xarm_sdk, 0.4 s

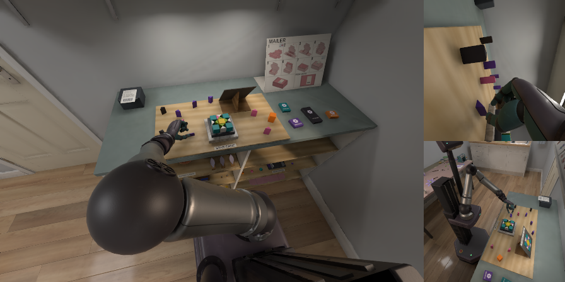R 472 169 868, 26 -68 -69, 96 9 27, 7, tips 15 31 124, 16 62 125, 6 44 74, -10 40 66, -22 39 60. Base. Head -12 54. Camera 12 141 1417, 57 -12 -81, -20 -98 0
arm.set_servo_cartesian([471.8, 168.6, 868.5, 158.2, 42.3, 80.1])
arm.set_gripper_position(61)
arm.move_thumb(15.3, 31.0, 124.2)
arm.move_index(15.6, 61.9, 125.4)
arm.move_middle(6.2, 43.9, 74.3)
arm.move_ring(-9.6, 40.1, 65.6)
arm.move_little(-21.6, 38.9, 59.7)
base.move(0.0, 0.0, 0.0)
head.move(-11.7, 54.4)

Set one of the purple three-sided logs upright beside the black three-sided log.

arm.set_servo_cartesian([472.6, 167.5, 864.1, 157.7, 42.4, 80.1])
arm.set_gripper_position(62)
arm.move_thumb(15.2, 31.8, 124.1)
arm.move_index(15.4, 62.5, 125.4)
arm.move_middle(6.1, 44.0, 74.2)
arm.move_ring(-9.6, 40.2, 65.6)
arm.move_little(-21.5, 38.9, 59.6)
base.move(-0.2, 0.1, 0.0)
